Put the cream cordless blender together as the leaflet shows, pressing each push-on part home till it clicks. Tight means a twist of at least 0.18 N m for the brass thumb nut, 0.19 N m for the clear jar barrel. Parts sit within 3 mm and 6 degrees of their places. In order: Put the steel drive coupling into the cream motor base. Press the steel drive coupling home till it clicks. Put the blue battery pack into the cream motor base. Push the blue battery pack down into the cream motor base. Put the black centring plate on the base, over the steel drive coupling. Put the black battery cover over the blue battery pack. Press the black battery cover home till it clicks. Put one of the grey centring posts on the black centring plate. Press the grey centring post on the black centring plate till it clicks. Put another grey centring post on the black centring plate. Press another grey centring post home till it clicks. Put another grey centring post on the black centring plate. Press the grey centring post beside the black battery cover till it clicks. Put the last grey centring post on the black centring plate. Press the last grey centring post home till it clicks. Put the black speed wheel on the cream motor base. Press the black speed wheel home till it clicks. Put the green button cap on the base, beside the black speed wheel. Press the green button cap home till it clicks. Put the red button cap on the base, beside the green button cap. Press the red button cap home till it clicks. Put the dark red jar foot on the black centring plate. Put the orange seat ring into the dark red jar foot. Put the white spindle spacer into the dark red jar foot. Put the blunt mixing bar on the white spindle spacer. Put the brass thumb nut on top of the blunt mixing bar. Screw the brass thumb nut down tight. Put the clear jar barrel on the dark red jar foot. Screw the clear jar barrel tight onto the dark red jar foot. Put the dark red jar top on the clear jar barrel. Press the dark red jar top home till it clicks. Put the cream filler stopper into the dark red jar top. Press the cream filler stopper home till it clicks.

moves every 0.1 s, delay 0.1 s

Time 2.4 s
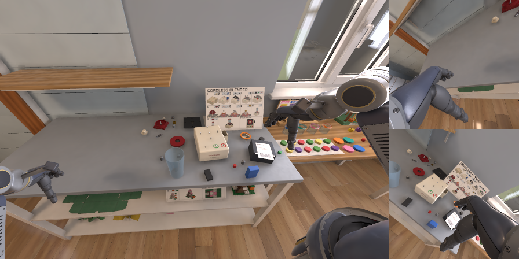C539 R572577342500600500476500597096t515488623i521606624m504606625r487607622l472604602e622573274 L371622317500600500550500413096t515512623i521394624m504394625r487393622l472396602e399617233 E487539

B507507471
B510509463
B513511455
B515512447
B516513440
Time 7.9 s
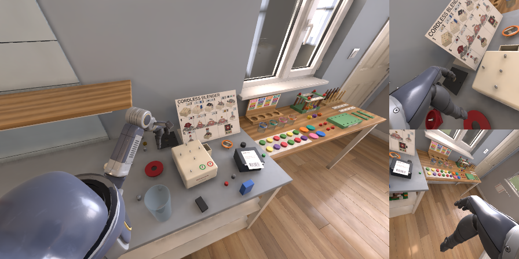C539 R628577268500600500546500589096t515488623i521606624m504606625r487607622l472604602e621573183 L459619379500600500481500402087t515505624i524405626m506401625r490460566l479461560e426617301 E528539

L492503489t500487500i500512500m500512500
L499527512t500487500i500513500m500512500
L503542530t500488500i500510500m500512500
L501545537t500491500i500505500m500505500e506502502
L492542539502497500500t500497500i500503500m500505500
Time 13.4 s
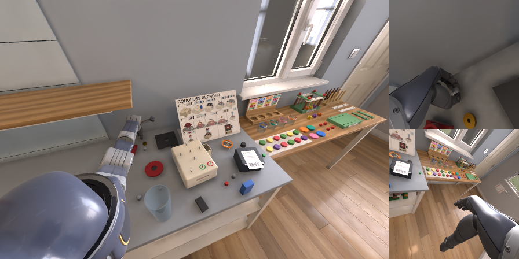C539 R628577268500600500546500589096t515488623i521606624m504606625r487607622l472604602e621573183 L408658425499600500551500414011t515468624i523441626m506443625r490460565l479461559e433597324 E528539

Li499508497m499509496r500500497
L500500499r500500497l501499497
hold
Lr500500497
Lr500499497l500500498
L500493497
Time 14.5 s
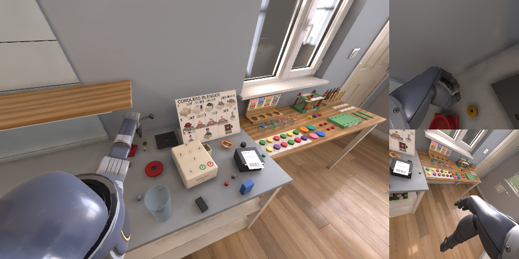C539 R628577268500600500546500589096t515488623i521606624m504606625r487607622l472604602e621573183 L410649419499600500551501414009t515467624i524442625m506443625r490459557l479459551e429604317 E528539

L518490450e496531462
L521493444
L523494442
L526493443499505499500
L531492446499516500500
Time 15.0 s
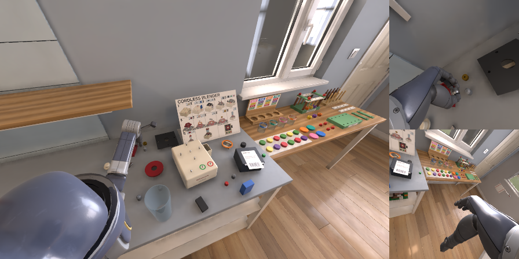C539 R628577268500600500546500589096t515488623i521606624m504606625r487607622l472604602e621573184 L421644392499600501551501414009t515467624i524442625m506443626r490458556l478458551e430622295 E528539

L535490455499525500500e512516466
L539487469500530500500e506508479
L541484482500531500500e500502494
L540482493500532500500e492495507
L539480500500532500500
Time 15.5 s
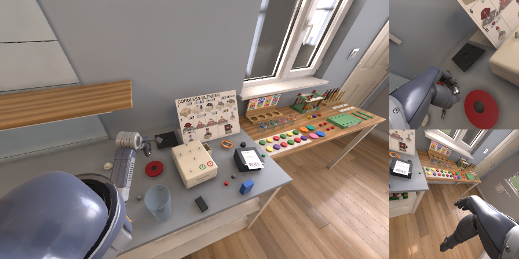C539 R628577268500600500546500589096t515488623i521606624m504606625r487607622l472604602e621573184 L441637372499600502509502400009t515467624i524442625m506443626r490458556l478458551e436630281 E528539

L537479503500532499500
L536478504500532499500
L535477504500531499500
L536477503500531499500
L537477503500531499500
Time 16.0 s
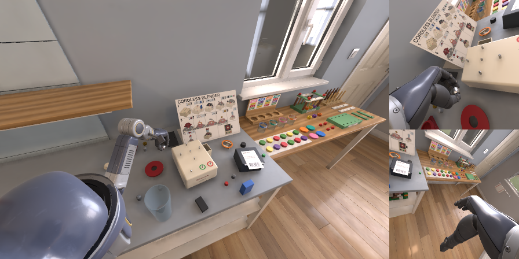C539 R628577268500600500546500589096t515488623i521606624m504606625r487607622l472604602e621573184 L462626373500600502451502413009t515467624i524442625m506443626r490458556l478458551e428622293 E528539

L538476503500531500500e495473537
L540477502499531500500
L541484502499531500500
L542498502499531501500
L535515501500528501500
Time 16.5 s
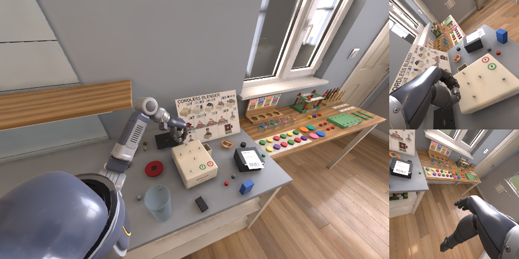C539 R628577268500600500546500589096t515488623i521606624m504606625r487607622l472604602e621573184 L484614375501600500410501457009t515467624i524442625m506443626r490458556l478458551e428608313 E528539

L519529500500523500500
L505533500500517500500
L499527499500511499500
L498517499500506499500
L499507499501503500500
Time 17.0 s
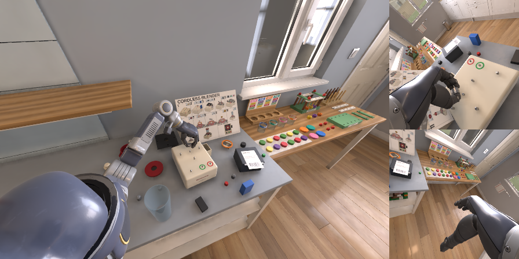C539 R628577268500600500546500589096t515488623i521606624m504606625r487607622l472604602e620573183 L494627376500600499400500496009t515467624i524442625m506443626r490458556l478458551e434607317 E528539

hold
hold
hold
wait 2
L498499500
hold
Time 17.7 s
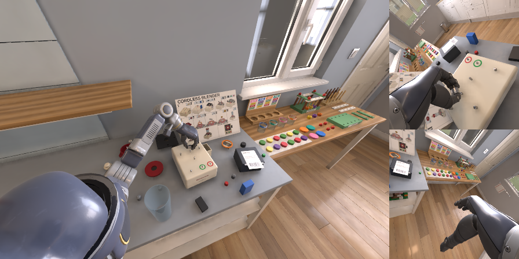C539 R628577268500600500546500589096t515488623i521606624m504606625r487607622l472604602e621573183 L494629376500600500400500498009t515467624i524442625m506443626r490458556l478458551e434608317 E528539

hold
hold
L501504501501500501500t502479492i498510496m500511494r500499500
L503508503502500503500t504468486i497516494m499517491l500500501
L503509502502500503500t504464482i496518492m499519489e500498502
L502508501502500502500t504463481i496518492
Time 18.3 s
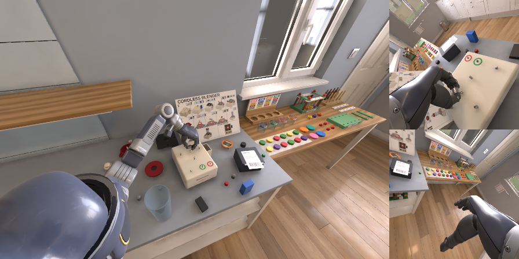C539 R628577268500600500546500589096t515488623i521606624m504606625r487607622l472604602e621573183 L494631377497600502400497498009t515467624i524442625m507443625r490457556l478458551e435608317 E528539

L500507500i497518492m497519489
L500508499501500501500m500519489l501500500
L499510498
L499513497
L498513497
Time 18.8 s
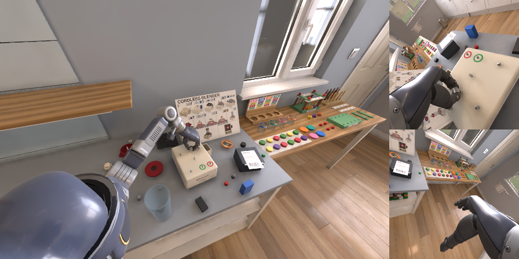C539 R628577268500600500546500589096t515488623i521606624m504606625r487607622l472604602e620573184 L495635378495600504400495498008t514465624i521442625m506443625r490457556l478458551e435608317 E528539

L497512497
hold
hold
hold
hold
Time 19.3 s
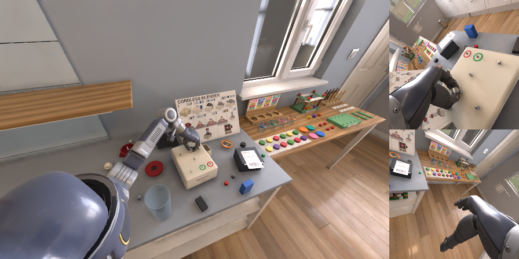C539 R628577269500600500546500589096t515488623i521606624m504606625r487607622l472604602e620574185 L495636378496600505400496498008t514466624i521442625m505444625r490457556l478458551e435609317 E528539

L497512500
hold
L498509500
L498505500
L499502501
L499499500
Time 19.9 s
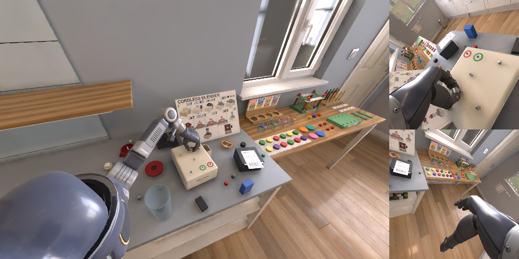C539 R628577269500600500546500589096t515488623i521606624m504606625r487607622l472604602e621573184 L495635378495600504400495498008t514466624i521442625m505444625r490457556l478458551e435609317 E528539

hold
L498499499
hold
hold
L500500499t503471488i499515494m500515493
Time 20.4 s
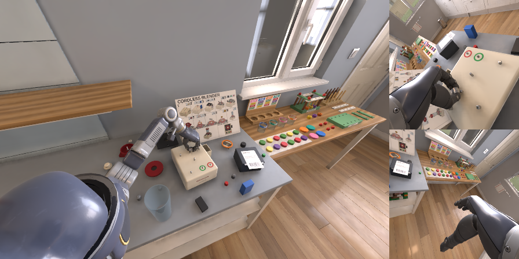C539 R628577268500600500546500589096t515488623i521606624m504606625r487607622l472604602e621573183 L495635377495600504400495498008t515466624i521442625m506444625r490457556l478458551e435609317 E528539

Lt501490497i500505498m500505498
Lt500501500i500499500m499500500
L499498499t500502500i499497500m498498500
L499495499t500502499i499496500m499497499
L499491500t500503499i499496500m500496499
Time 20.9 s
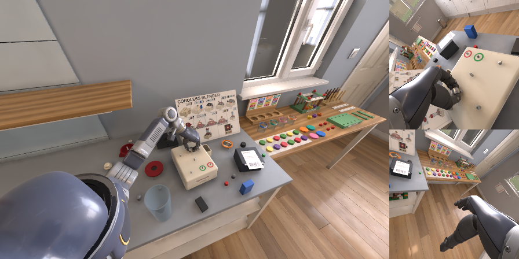C539 R628577268500600500546500589096t515488623i521606624m504606625r487607622l472604602e621573183 L495635377495600504400495498013t515469624i522440625m506442626r490457556l478458551e435608317 E528539

L499487500t500508500i501491500m500489500r500502503l500501501
L500486499i502493500r500501503l501502505
L500491499r500502507l500501504
Lt500501500r500501505l500501503
Li501499500r500500504l500500502
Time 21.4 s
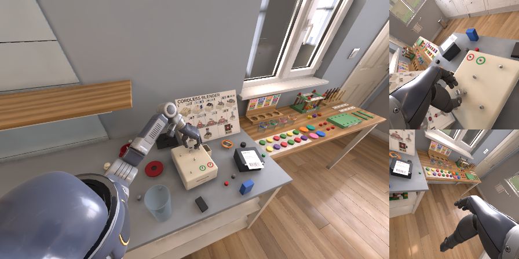C539 R628577268500600500546500589096t515488623i521606624m504606625r487607622l472604602e621573183 L495629377495600504400495498030t515476624i523431625m506431625r490459560l479460555e435606319 E528539

Lr500500502
Lt500496501i501503501m501504500r500501503l501501504
L498500499499500498500t500489501i500511501m501512500r500501502
L497500498499500497500t500489500i500512500
L496500497499500496500t501494499i499504499m500503499
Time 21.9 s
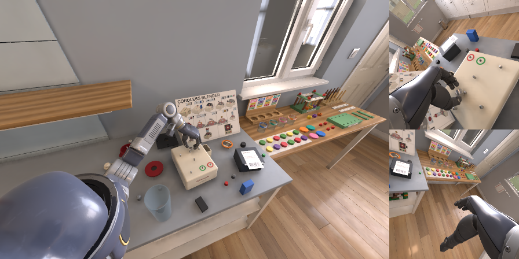C539 R628577268500600500546500589096t515488623i521606624m504606625r487607622l472604602e620573183 L495630377496600503400496498018t515470625i524437626m507438626r490460566l479461560e435607318 E528539

L497500497499500494500t502482494i499509496m499508496r500499498l500499498
L497500497499500494500t500497499i500503499m499503499r500499500l500500499
L496500497498500495500t501487495i499509497m499509497r500500498l500500498
L497500498498500495500t502480490i498512496m499511495r500500497l500500497
L497501498499500496500t504474486i497514494m499513493l501500497
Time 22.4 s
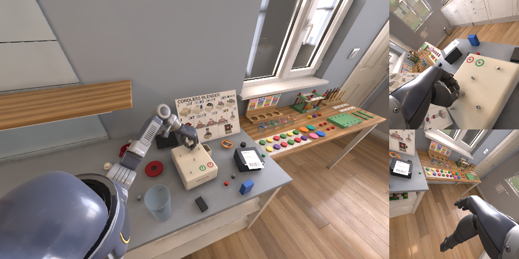C539 R628577268500600500546500589096t515488623i521606624m504606625r487607622l472604602e621573183 L494630376506600500400506498000t516456621i523447623m506447623r490460564l479461558e434609316 E528539

L498502498t503481491i498511496m500509496r500500497l501499497
L499503499t500511504i501496501m502494503r500500503l500500503
L500505499t499513505i501495502m502491505r500500502l500500502
L500507499t498512504
L499510499m501491505r500500502l500500502
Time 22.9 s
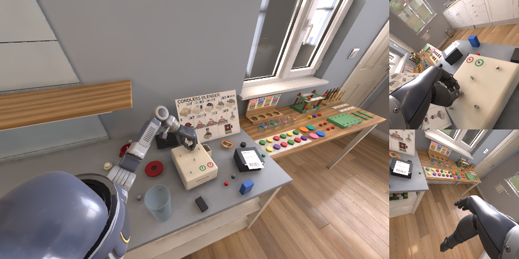C539 R628577268500600500546500589096t515488623i521606624m504606625r487607622l472604602e621573184 L494631376509600500400509498000t516461623i524443625m506450621r490460564l479461558e434611314 E528539

L499514499m501489506
L498516499m501487507
L498519499t501499501i500501500m501485509
L497522499m501483510
L497524498t501499500m502480512e499504495
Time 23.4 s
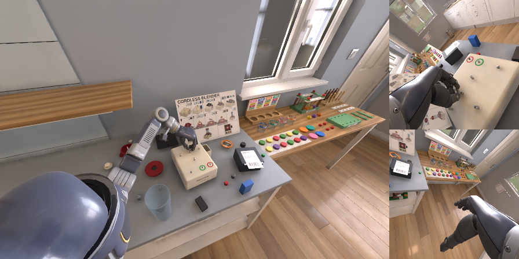C539 R628577269500600500546500589096t515488623i521606624m504606625r487607622l472604602e620574185 L494632377510599502401510498002t515464625i524442626m505452618r490460566l479461560e434611315 E528539

L497524498497500505500m502477513
L498523499497500508500m502474515
L501521498496500508500m503469517
L502520498496500508500m503465518
Lt499497499m503463517
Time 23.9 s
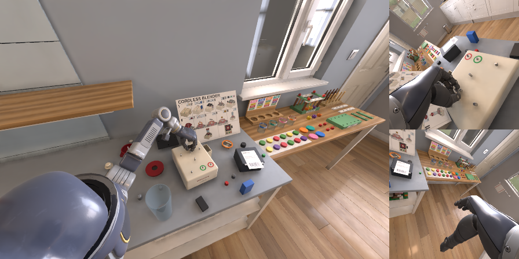C539 R628577269500600500546500589096t515488623i521606624m504606625r487607622l472604602e621574185 L493633377502600503400502497001t516465625i524442626m505457615r490460566l479461560e434610316 E528539

L501521498497501503500m503461517
Lt499497499m503459517
Lm503456516
Lt499497499m503454516
L502522498496501503500t499497499m503453516
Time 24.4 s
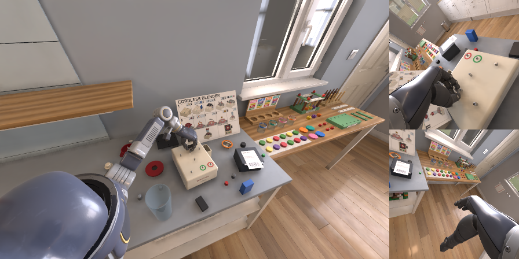C539 R628577269500600500546500589096t515488623i521606624m504606625r487607622l472604602e621574185 L493633378500600503400500497000t516465624i524442626m505456616r490460566l479461560e434609317 E528539

L502524498496501505500t499497499i500500499
L503525497496501505500
L502526497496501505500
L502526498496500507500
L501525498496500508500t500497499m502476514
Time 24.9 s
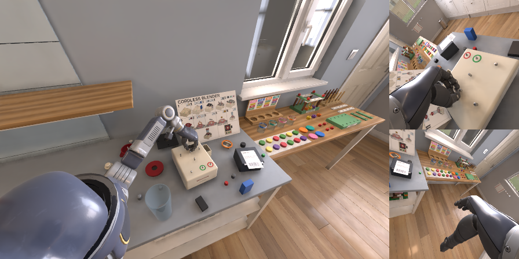C539 R628577269500600500546500589096t515488623i521606624m504606625r487607622l472604602e621574185 L493633378495600503400495497000t515464624i524442625m505455614r490460566l479461560e434608318 E528539

Lt501489497i499504499m501486512r500500498l500500498
Lt502480493i498508497m501492510r500500497
Lt503472488i498512495m501494509l501500497
Lt502473489i498508497m501492510r500500497
Lt501479491i499504498m501489511r500500497l501499498
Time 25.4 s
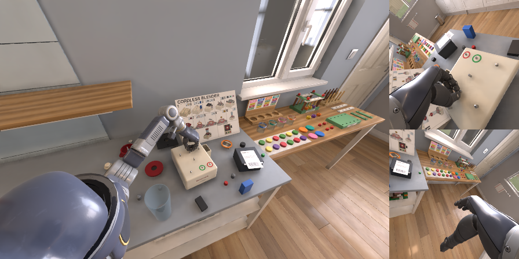C539 R628577269500600500546500589096t515488623i521606624m504606625r487607622l472604602e620574185 L494634377490599502401490498000t517462624i523450622m505459611r490460563l479461557e435607320 E528539

L496523499497500500500t500482493i500501500m501488512l501500498
L495524499497500498500t500485494i500499500m501487512r500500497l500500498
L495525499497500496500t500488496i500498501m501486513l500500498
L495526499496500496500t499490497i500498501m501485513r499500497l500500498
L495527499496500496500t499491497l500499498
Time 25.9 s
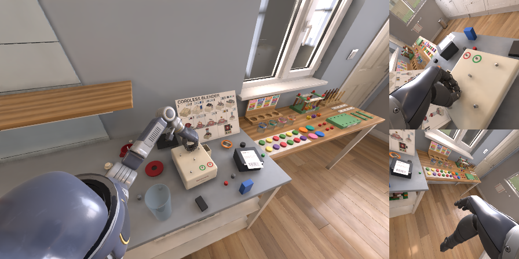C539 R628577269500600500546500589096t515488623i521606624m504606625r487607622l472604602e620574186 L494634378497600503400497498000t517462624i522449623m505460610r491460559l479460554e434609318 E528539

L495527499496500496500i500498501m501484514r500499498l500499498
L496526499496500496500t499491497
L496526499496501497500l500499499
L497526499496501497500m501484514r499499499
L497526499496500496500
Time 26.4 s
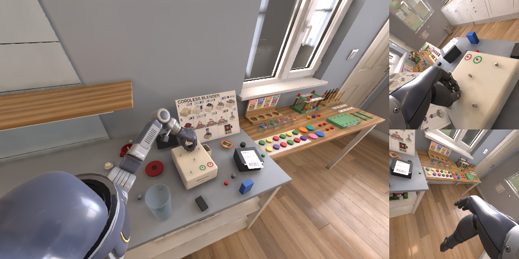C539 R628577269500600500546500589096t515488623i521606624m504606625r487607622l472604602e621574186 L494634378507600503400507498000t517462624i522447624m505460610r491459557l478459551e434611315 E528539

L497526499496500496500t499490497r499498499
L498526499496500497500
L499526499496500499500
hold
L500526499496501502500
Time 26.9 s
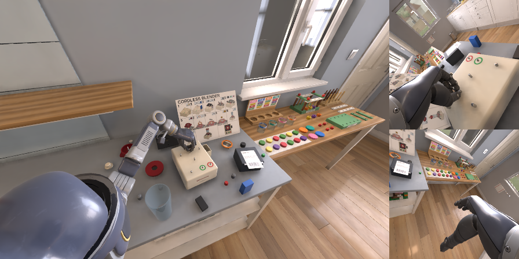C539 R628577269500600500546500589096t515488623i521606624m504606625r487607622l472604602e621574186 L493634378516599504401516498000t517462624i522447624m505459610r490457556l478458551e434614313 E528539

hold
Lt499492497
L500526499498500504500m501484514
L501526498499500506500
L501526498500500507500t499491497
L501526498500500507500t499489496i500501499m501485513
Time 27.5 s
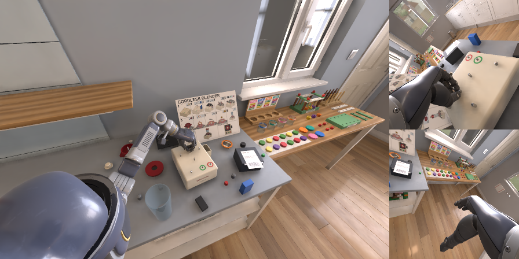C539 R628577269500600500546500589096t515488623i521606624m504606625r487607622l472604602e621574186 L493634377512599507401512498000t517462624i522447624m505460610r490457556l478458551e434614312 E528539

L500526498498500507500
L500526499497500507500t499488496
L500526499496501508500t499486495i500503500m501486513
L500526499496501508500t500483494i499504499m501487512
L500526499496500508500
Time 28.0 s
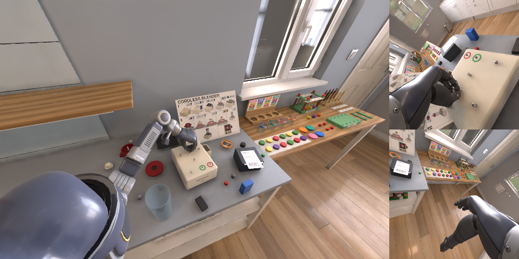C539 R628577269500600500546500589096t515488623i521606624m504606625r487607622l472604602e621574186 L493634378503599510400503498000t517462624i523447624m505460610r490457556l478458551e434613313 E528539

L499526499495500508500t499485495i499502499m501486513
L498526499493500507500t499487495i500501499
L498526499492500507500t499489496i501500500m501485513
L497526500492500507500t499490496
L496526500491500506500t499490497i500499501m501484514
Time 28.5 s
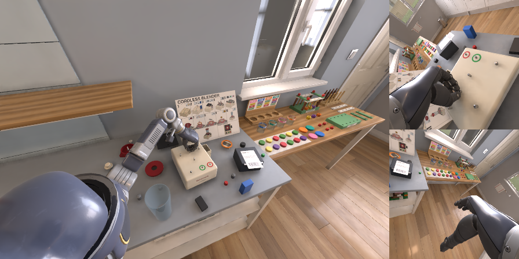C539 R628577269500600500546500589096t515488623i521606624m504606625r487607622l472604602e620573186 L494634377493600506400493498000t517462624i523448623m505460610r490457556l478458551e434610317 E528539

L495526500491499503500
L494526500491499500500t499488496i499500500
L493526500492499498500
L493526500492500497500t499490497
L494526500493500497500t499491497i500499500m501483515e499505495
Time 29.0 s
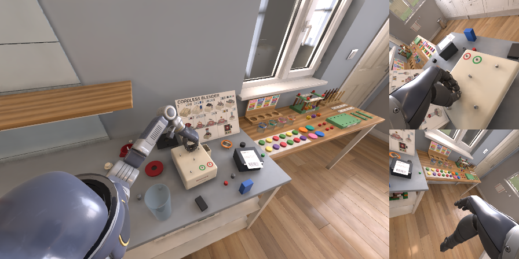C539 R628577269500600500546500589096t515488623i521606624m504606625r487607622l472604602e620573186 L494634378496600498400496498000t517463624i523447624m505461609r490457556l478458551e436608320 E528539

L495527499495500497500
L494527498496500497500
L495527498496500497500t499490497i500501500
L496527498496500497500t499488496m501484515
L496527498496500497500
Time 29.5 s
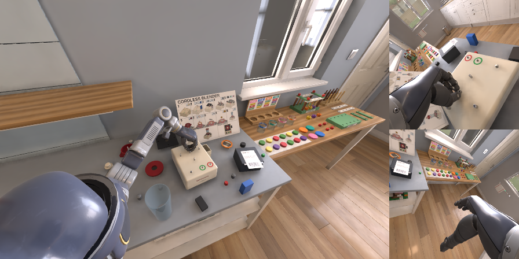C539 R628577269500600500546500589096t515488623i521606624m504606625r487607622l472604602e621573186 L494634378506600497400506498000t517463624i523446624m505461609r490457556l478458551e435609318 E528539

L496527498497500498500
L497527498499499499500t499489497
L497527498500499499500t499490497m501483515
L498526498500500500500t499491497i500499500
L499526499498500503500t499493497
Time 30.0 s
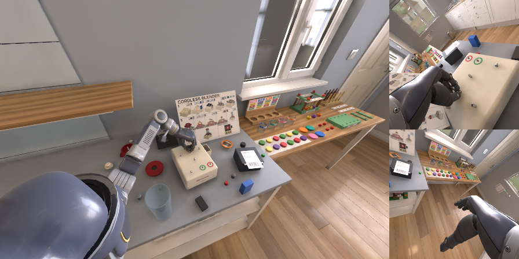C539 R628577269500600500546500589096t515488623i521606624m504606625r487607622l472604602e621573186 L493634378513599502401513498000t517462624i523447624m505460610r490457556l478458551e434612314 E528539

L500526499497500506500t498494498m501483515
L500526499496501507500r500500501
L500526499496501508500t499490497i500501500m501484514
L499526499496500508500t499488496i500502499
L499526499496500507500r500500499
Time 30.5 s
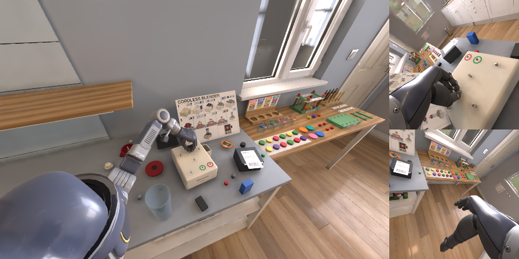C539 R628577269500600500546500589096t515488623i521606624m504606625r487607622l472604602e621574186 L494634378506600504400506498000t517463624i523446624m505460610r490457557l478458551e434612315 E528539

L498526499496500506500t499490496
hold
hold
Lt499487496i500502500m501485514
Lt500483494i499503499m501486513
L497526499497500500500
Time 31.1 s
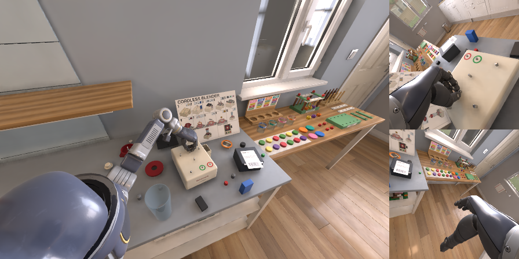C539 R628577269500600500546500589096t515488623i521606624m504606625r487607622l472604602e620573186 L494634378502600504400502498000t517462624i523447623m505460610r490457556l478459551e434611316 E528539

L496527498498500498500t499485494
L496527498499500498500t499487495i500501500m501485514
L497527498499500498500t499488496
L497527498499500498500i500501500
L497527498499500498500t498489496m501485514
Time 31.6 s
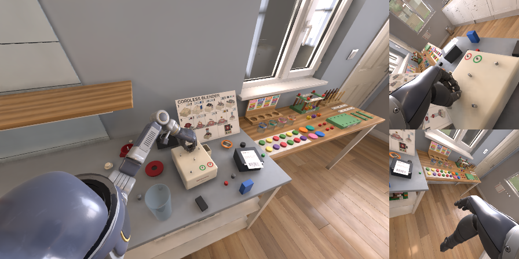C539 R628577269500600500546500589096t515488623i521606624m504606625r487607622l472604602e621573186 L493634377509599508400509497000t518462624i523447624m505460610r490457556l478459551e434614313 E528539

L498527498499500498500t498490497i499500500m501484514
L498527498499501498500t498491497
L499527499498501502500t498492497i500499500
L501527499497500507500
L501527499497500509500t498492497i500501500
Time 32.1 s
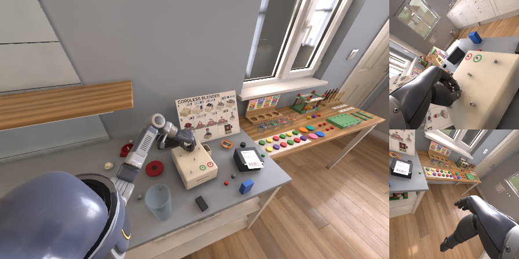C539 R628577269500600500546500589096t515488623i521606624m504606625r487607622l472604602e621574186 L493634377515598514401515498000t518461624i523446624m505459610r490457556l478459551e434617309 E528539

L501527499497501509500t498489496i500502499m501485513
L501527499496501509500t499487495i499503499m501486513
L500527499496500508500
L499527499496500508500
L499526499495500509500
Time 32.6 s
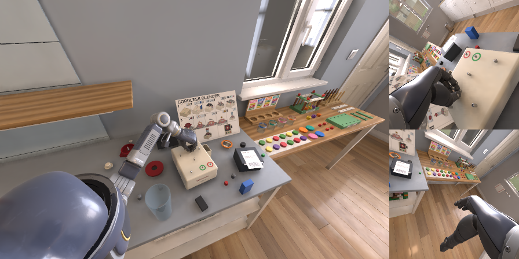C539 R628577269500600500546500589096t515488623i521606624m504606625r487607622l472604602e621574186 L494634377503599515400504498000t518460623i523447624m505460610r490457556l478459551e434615311 E528539

L499525501495500509500t499492497i500501500
L499525501495500509500
L498525501495500509500e501497504
L497525501495500508500t499492498
L496525501493499506500t499493498m501482516
